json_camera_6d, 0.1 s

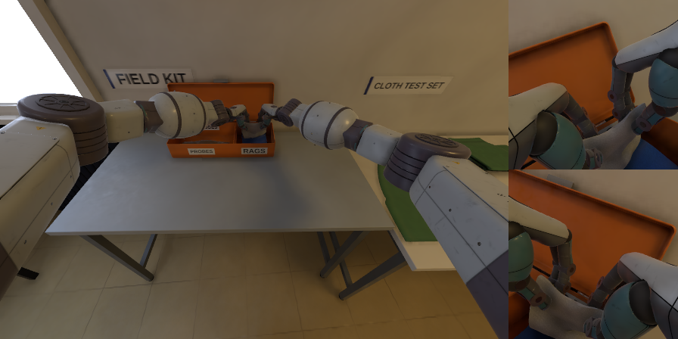R 39 -232 952, -30 44 85, -19 -90 40, 0, tips 22 50 152, 31 70 153, 6 70 153. L -44 -226 951, 30 44 85, -16 90 -41, 1, tips 22 -49 152, 29 -71 153, 5 -70 154. Base. Head 0 45. Camera 1447, 0 -71 -71
{"right": {"position": [0.039, -0.232, 0.952], "rotation": [-0.936, 0.039, -0.349, -0.185, -0.900, 0.396], "gripper": 0.000, "thumb": [0.022, 0.050, 0.152], "index": [0.031, 0.070, 0.153], "middle": [0.006, 0.070, 0.153]}, "left": {"position": [-0.044, -0.226, 0.951], "rotation": [0.940, 0.016, -0.341, -0.164, 0.896, -0.412], "gripper": 0.001, "thumb": [0.022, -0.049, 0.152], "index": [0.029, -0.071, 0.153], "middle": [0.005, -0.070, 0.154]}, "base": [0.000, 0.000, 0.000], "head": [0.001, 0.786]}

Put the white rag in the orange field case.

{"right": {"position": [0.042, -0.224, 0.953], "rotation": [-0.936, 0.031, -0.350, -0.185, -0.891, 0.415], "gripper": 0.000, "thumb": [0.024, 0.067, 0.145], "index": [0.030, 0.058, 0.149], "middle": [0.006, 0.065, 0.151]}, "left": {"position": [-0.046, -0.218, 0.952], "rotation": [0.942, 0.014, -0.335, -0.168, 0.884, -0.436], "gripper": 0.000, "thumb": [0.024, -0.067, 0.145], "index": [0.029, -0.059, 0.149], "middle": [0.006, -0.063, 0.151]}, "base": [0.000, 0.000, 0.000], "head": [0.001, 0.786]}
